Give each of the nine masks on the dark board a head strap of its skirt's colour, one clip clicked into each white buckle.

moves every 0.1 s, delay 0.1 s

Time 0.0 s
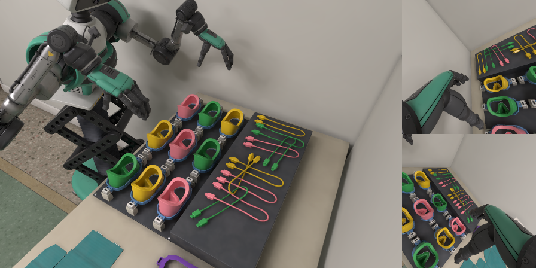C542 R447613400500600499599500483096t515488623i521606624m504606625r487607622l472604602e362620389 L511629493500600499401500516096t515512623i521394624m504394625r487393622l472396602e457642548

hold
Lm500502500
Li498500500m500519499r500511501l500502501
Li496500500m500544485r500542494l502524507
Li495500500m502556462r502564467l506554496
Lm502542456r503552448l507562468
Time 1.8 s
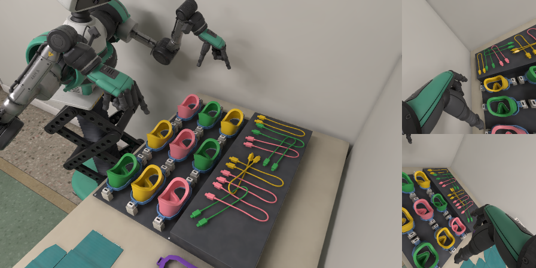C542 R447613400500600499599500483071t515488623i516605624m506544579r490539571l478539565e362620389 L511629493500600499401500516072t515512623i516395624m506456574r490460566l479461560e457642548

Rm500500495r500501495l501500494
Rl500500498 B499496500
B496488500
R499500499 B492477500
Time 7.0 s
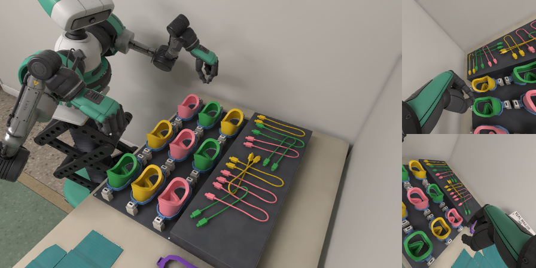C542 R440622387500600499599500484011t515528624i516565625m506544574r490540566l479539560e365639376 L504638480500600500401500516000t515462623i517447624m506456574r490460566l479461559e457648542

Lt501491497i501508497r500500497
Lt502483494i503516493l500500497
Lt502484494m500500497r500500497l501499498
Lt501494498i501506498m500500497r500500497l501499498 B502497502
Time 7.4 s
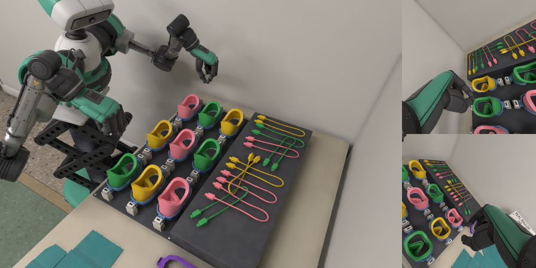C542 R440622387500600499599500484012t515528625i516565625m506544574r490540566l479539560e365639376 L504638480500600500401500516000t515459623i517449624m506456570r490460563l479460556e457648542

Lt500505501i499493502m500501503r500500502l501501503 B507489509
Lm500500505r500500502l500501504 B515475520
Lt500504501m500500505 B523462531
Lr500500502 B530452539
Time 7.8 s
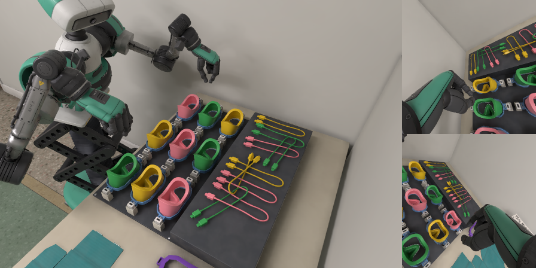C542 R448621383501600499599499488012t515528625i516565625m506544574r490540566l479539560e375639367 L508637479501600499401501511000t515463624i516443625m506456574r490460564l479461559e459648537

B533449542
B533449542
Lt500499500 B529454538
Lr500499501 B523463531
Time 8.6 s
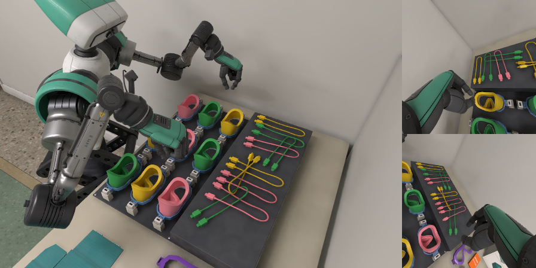C542 R480622367500600500600500504012t515528625i516565625m506544574r490540566l479539560e409639343 L525638471500600500400500496000t515463624i516443626m506456574r490460566l479461559e466648523

R498498502
hold
hold
L500500500
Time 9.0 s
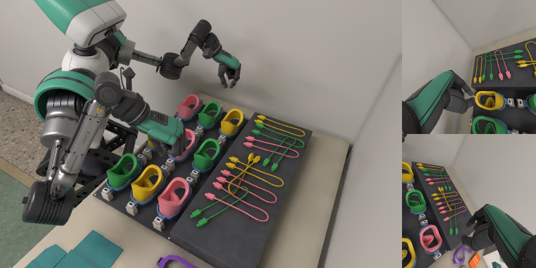C542 R480622367500600500600500503012t515528625i516565625m506544574r490540566l479539560e409639343 L524638472500600500400500496000t515463624i516443626m506456574r490460566l479461559e466648523

hold
hold
hold
hold
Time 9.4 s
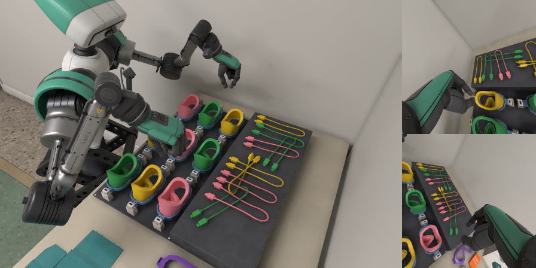C542 R480622368500600499600500503012t515528625i516565625m506544574r490540566l479539560e409639343 L524638472500600500400500496000t515463624i516443626m506456574r490460566l479461559e466648523

L501500498500501500500
L502502494500504500500e501497501
L505506485500509501500e502493502
L508511475499514502500e504489504
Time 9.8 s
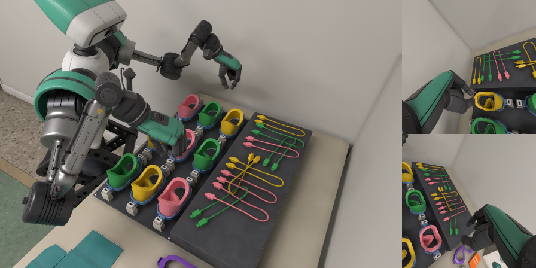C542 R480621368500600499600500503012t515528625i516565625m506544574r490540566l479539560e409639343 L525639469500600500400500502000t515463624i516443626m506456574r490460566l479461559e466647524

L511516467497518504500e505485505
L512520463495521505500e506482506
L513522464492520507500e505479507
L514521468488517507500e505478509
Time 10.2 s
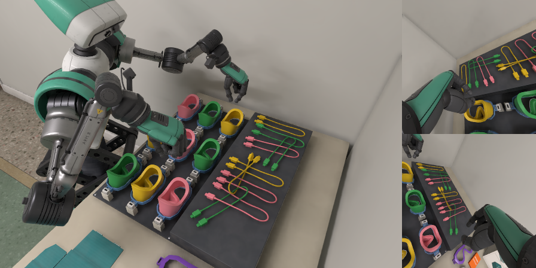C542 R480622368500600499600500503012t515528625i516565625m506544574r490540566l479539560e409639343 L529646455492600496404494528000t515463624i516443626m506456574r490460566l479461559e468640525

L518517474484513507500e504477510
L522511482482508506500e503477510
L527503491481503505500e502478510
L529497498481499503500e502481509
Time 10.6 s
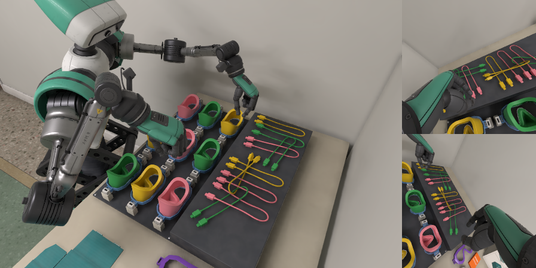C542 R480622368500600499600500503012t515528625i516565625m506544574r490540566l479539560e409639343 L537651446482596476409493542000t515463624i516443626m506456574r490460566l479461559e470630528

L528493503483496501500e501485509
L524491505487495500500e500488507
L516492505491496499500e501493504
L508496503e500497503
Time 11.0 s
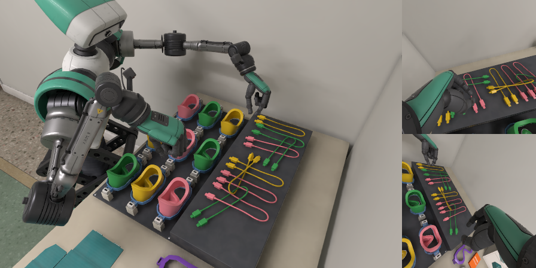C542 R480622368500600499600500503012t515528625i516565625m506544574r490540566l479539560e409639343 L547648447483589459407500538000t515463624i516443626m506456574r490460566l479461559e470625531

L503498501
hold
hold
hold
hold
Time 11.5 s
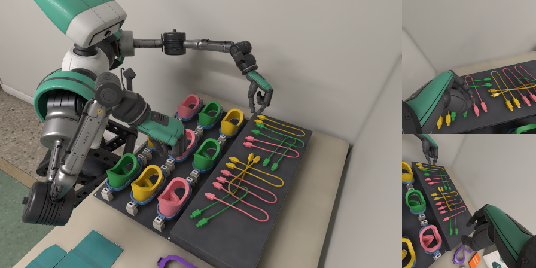C542 R480622368500600499600500503012t515528625i516565625m506544574r490540566l479539560e409639343 L547647447484589457407501537000t515463624i516443626m506456574r490460566l479461559e470625531

R501500500501500500500
R503502499502501500500
R506504498504502501500e503504501
R510507498506503501500e505507502
R514509498508504502500e509509503
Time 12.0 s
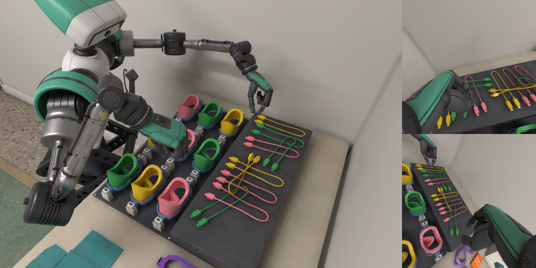C542 R482623367499600504600501501012t515528625i516565625m506544574r490540566l479539560e410640343 L547648447484589457407501537000t515463624i516443626m506456574r490460566l479461559e470625531

R518512498510505502500e512510505
R522515499511506503500e513512506
R525518501512506503500e514512507
R529520504513507504500e517513508
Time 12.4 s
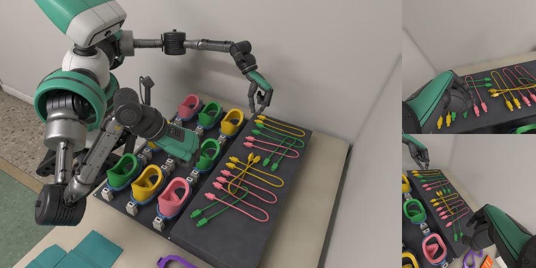C542 R490629368496598519600505494012t515528625i516565625m506544574r490540566l479539560e415644345 L547647447484589457407501537000t515463624i516443626m506456574r490460566l479461559e470625531

R532522508513507505500e521513509
R536524513513507506500e525512511
R539525518512506507500e527510513
R541525523511506507500e529508515
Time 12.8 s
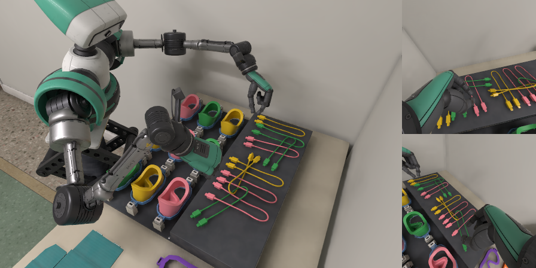C542 R504638373490592537598516487012t515528625i516565625m506544574r490540566l479539560e424649349 L547648447484589457407501537000t515463624i516443626m506456574r490460566l479461559e470625531

R542526528509506507500
R543526533507506508500
R543524537504505508500e535498519
R542522541501505507500e534493519
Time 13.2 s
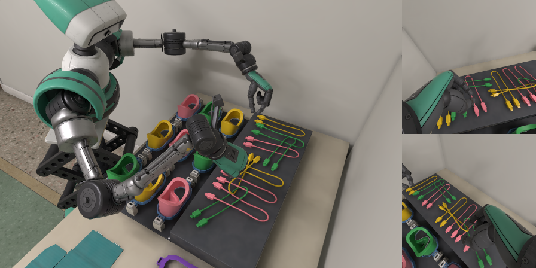C542 R521648386482587547594528483012t515528625i516565625m506544574r490540566l479539560e438650357 L547648447484589457407501537000t515463624i516443626m506456574r490460566l479461559e470625531

R540520542498505506500e533490520
R537517542496506506500e533487522
R535514539494506505500e531483522
R533511536491506503500e529480522
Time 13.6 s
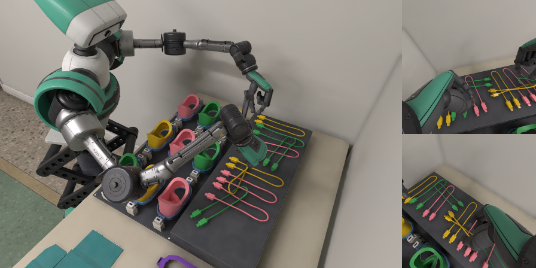C542 R536655403478587544590536475012t515528625i516565625m506544574r490540566l479539560e451644366 L547648447484589457407501537000t515463624i516443626m506456574r490460566l479461559e470625531

R531508531489507501500e526477521
R528504525488507499500e523476521
R526500518487507498500e520474520
R524496513486507496500e517474519
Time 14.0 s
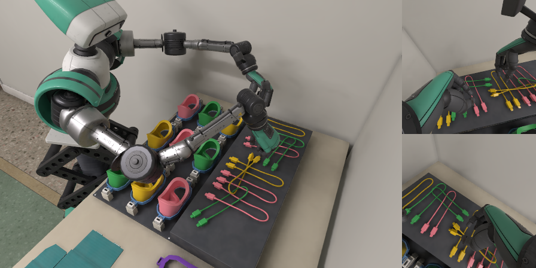C542 R548657412481593531587531461012t515528625i516565625m506544574r490540566l479539560e461635374 L547647447484589457407501537000t515463624i516443626m506456574r490460566l479461559e470625531

R523494507486508495500e515475518 L499500500
R521490503486508494500e511475516
R519488499487507494500e509477515
R516486497489506494500e507479513
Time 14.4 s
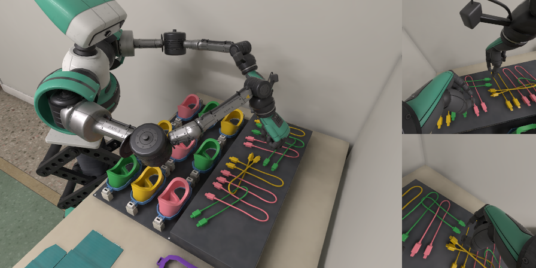C542 R557654413490599514584516448012t515528625i516565625m506544574r490540566l479539560e466625381 L547647447484589457407501537000t515463624i516443626m506456574r490460566l479461559e470625531

R514486495490506494500e505482511
R511486494491505495500e502485508
R508488495493504495500e503489506
R506491496496503497500e500492504
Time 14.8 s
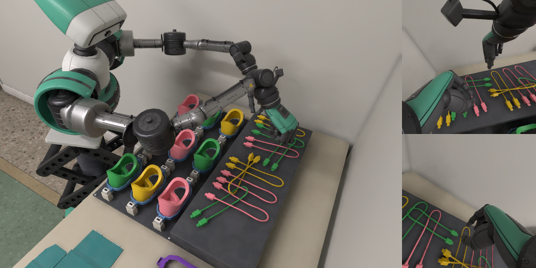C542 R562649410498600502581503441012t515528625i516565625m506544574r490540566l479539560e468618385 L547648447484589457407501537000t515463624i516443626m506456574r490460566l479461559e470625531

R503495498498501498500
R501497499499500499500
hold
R500500500
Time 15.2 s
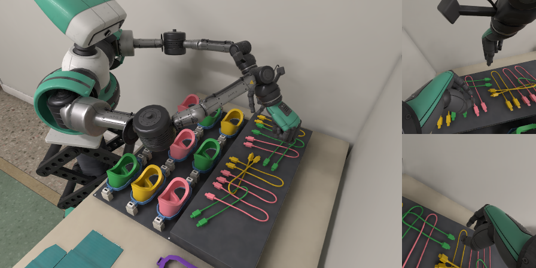C542 R563647410500600500580500440012t515528625i516565625m506544574r490540566l479539560e468617386 L547648447484589457407501537000t515463624i516443626m506456574r490460566l479461559e470625531

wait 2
R499504500 L500503500
R499510500 L499509500
R499524500 L499520500
R500537501 L499531500
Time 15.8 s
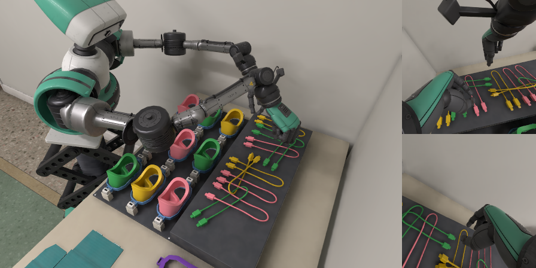C542 R563650410500600500580500440012t515528625i516565625m506544574r490540566l479539560e468619385 L547650447484589457407501537000t515463624i516443626m506456574r490460566l479461559e470627531

R499548501 L500539500499500501500
R499550500499501500500 L500541499
R499542500e499515498 L500535500
R499529500 L498524499
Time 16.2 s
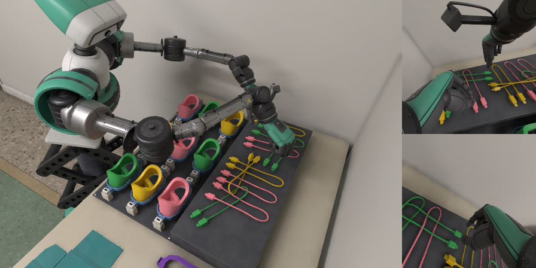C542 R563669410500600499580500440012t515528625i516565625m506544574r490540566l479539560e467627384 L547665447483588456407500537000t515463624i516443626m506456574r490460566l479461559e469635532

R499515500 L499512500
L499504500
hold
hold
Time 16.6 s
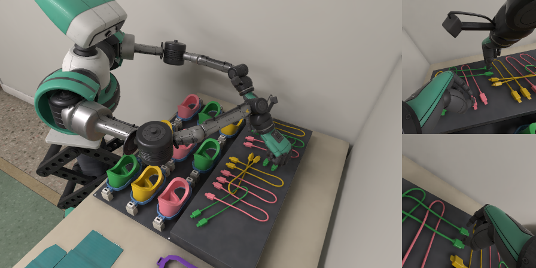C542 R563674410500600499580499440012t515528625i516565625m506544574r490540566l479539560e467629383 L547670447483588456407500537000t515463624i516443626m506456574r490460566l479461559e469637532

hold
R501503499500499500500 L500504499e500498500
R503507498 L500508498
R503510497 L500513498
R502511498 L500515497
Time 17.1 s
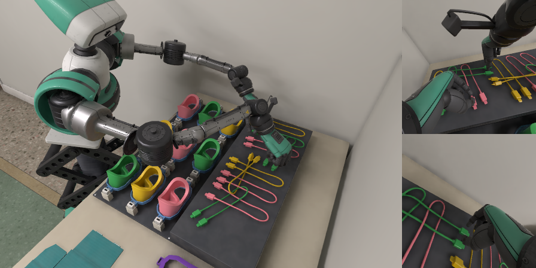C542 R564676409500600499580499440012t515528625i516565625m506544574r490540566l479539560e467630384 L547672446483588456407500537000t515463624i516443626m506456574r490460566l479461559e469637532

R501510499 L500514498
R500508500 L500511499
R500504500 L500509500
L500507500
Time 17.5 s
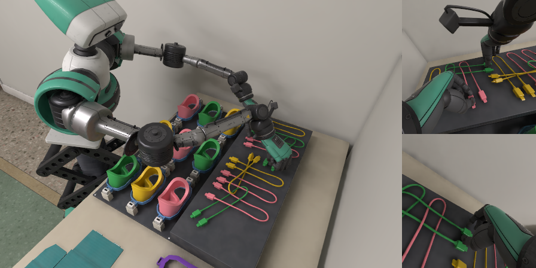C542 R564680409500600499580499440012t515528625i515565625m506544574r490540566l479539560e467631384 L548676446483588456407501537000t516462624i516443626m506456574r490460566l479461559e468639531

L500507500t498501501
hold
Ri499501501
L500507499t497502501
R501502499500500500500 Lt496502501
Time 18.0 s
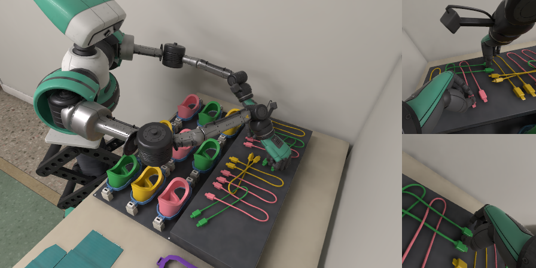C542 R564680409500600499580499440012t515528625i515565625m506543574r490540566l479539560e467631384 L547677446483588456407501537000t517461624i516443626m506456574r490460566l479461559e468639531

Rt499506500i500496500 Lt496503501
Rt500506500i501494500 Lt495503500
Ri501494500
Rt500505500i501493500 Lt495504500
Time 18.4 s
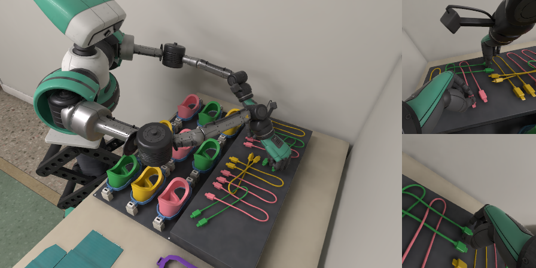C542 R564679409501600499580499440005t515533625i515562626m506543574r490540566l479539560e467631384 L547676446483588456407501537000t516462624i516443626m506456574r490460566l479461559e468639530

Rt500501499i500496499
Rt501509497i502490496m500500499r500500499l500500499 Lt495504501
Rt502517494i503482493m500500497r500500497l501500497
Rt502524491i504477490 Lt494504501
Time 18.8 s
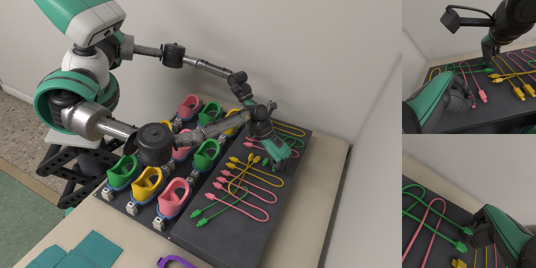C542 R564680409501600499580499440003t515534624i516560625m506544573r490540565l479539559e467631384 L548676446483588456407501537000t516462624i516443626m506456574r490460566l479461559e468639530

R500500500m500500497r500500497
R501496500m500500497r500500497l501500497 L500508500t494504501
R501488500t504522492m500500497
R502479500t505521492m500500497r500500497
